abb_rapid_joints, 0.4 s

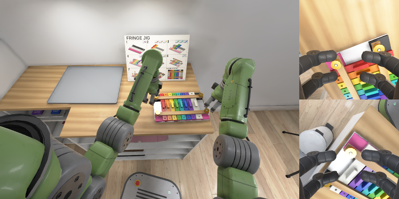R joints 3 2 80 31 119 149 -29, 554 -223 106, 0 0 -100, -81 58 0, 35, tips 18 -25 131, 18 25 130, -18 25 130, -18 -25 131. L joints -12 -6 85 38 71 -161 -104, 515 105 116, 0 0 -100, 99 -12 0, 34, tips 18 25 130, 18 -25 130, -18 -25 130, -18 25 131. Torso joints 638. Base. Camera 105 17 676, 58 14 -81, 24 -97 0
T_ROB_R: MoveAbsJ [3.0,1.8,80.4,31.4,118.8,149.2,-28.5], vmax, fine, tool0;
T_ROB_R: g_MoveTo 34.6;
T_ROB_R: Set_thumb [18.0,-25.3,130.9];
T_ROB_R: Set_index [18.4,25.3,130.4];
T_ROB_R: Set_middle [-18.4,25.1,130.4];
T_ROB_R: Set_ring [-18.4,-24.9,130.8];
T_ROB_L: MoveAbsJ [-11.9,-5.6,84.9,37.8,71.5,-160.7,-103.8], vmax, fine, tool0;
T_ROB_L: g_MoveTo 34.1;
T_ROB_L: Set_thumb [18.2,24.7,130.4];
T_ROB_L: Set_index [18.4,-25.4,130.3];
T_ROB_L: Set_middle [-18.4,-25.0,130.3];
T_ROB_L: Set_ring [-18.4,25.0,130.6];
Set_torso [638.5];
Set_base [0.0,0.0,0.0];

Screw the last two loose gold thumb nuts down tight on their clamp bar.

T_ROB_R: MoveAbsJ [11.3,-2.5,91.2,27.1,113.8,155.2,-33.8], vmax, fine, tool0;
T_ROB_R: g_MoveTo 34.7;
T_ROB_R: Set_index [18.4,25.8,130.1];
T_ROB_R: Set_middle [-18.4,25.8,130.4];
T_ROB_R: Set_ring [-18.4,-25.2,130.9];
T_ROB_L: MoveAbsJ [-6.2,4.0,83.2,30.4,71.8,-161.1,-103.1], vmax, fine, tool0;
T_ROB_L: g_MoveTo 34.0;
T_ROB_L: Set_index [18.4,-24.8,130.2];
T_ROB_L: Set_middle [-18.4,-25.0,130.1];
T_ROB_L: Set_ring [-18.4,25.5,131.2];
Set_base [0.0,0.1,0.0];
